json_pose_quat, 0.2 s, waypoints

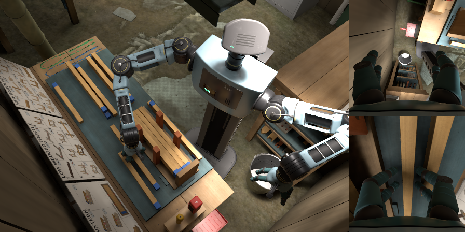R 471 -199 51, 0 0 -100, 97 -24 0, 34, tips 19 -25 131, 19 25 131, -19 25 131, -19 -25 131. L 332 381 372, 0 0 -100, -5 -100 0, 112, tips 19 66 131, 19 -66 131, -19 -66 131, -19 66 131. Base. Camera 821 243 1414, -42 -27 -87, -61 79 5
{"right": {"position": [0.471, -0.199, 0.051], "rotation": [0.000, 0.788, 0.616, 0.002], "gripper": 0.034, "thumb": [0.019, -0.025, 0.131], "index": [0.019, 0.025, 0.131], "middle": [-0.019, 0.025, 0.131], "ring": [-0.019, -0.025, 0.131]}, "left": {"position": [0.332, 0.381, 0.372], "rotation": [0.001, -1.000, 0.026, 0.000], "gripper": 0.112, "thumb": [0.019, 0.066, 0.131], "index": [0.019, -0.066, 0.131], "middle": [-0.019, -0.066, 0.131], "ring": [-0.019, 0.066, 0.131]}, "base": [0.000, 0.000, 0.000]}

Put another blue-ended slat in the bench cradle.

{"right": {"gripper": 0.025, "thumb": [0.019, -0.020, 0.131], "index": [0.019, 0.021, 0.131], "middle": [-0.019, 0.019, 0.131], "ring": [-0.019, -0.019, 0.131]}, "left": {"rotation": [-0.003, -1.000, 0.027, 0.002]}}
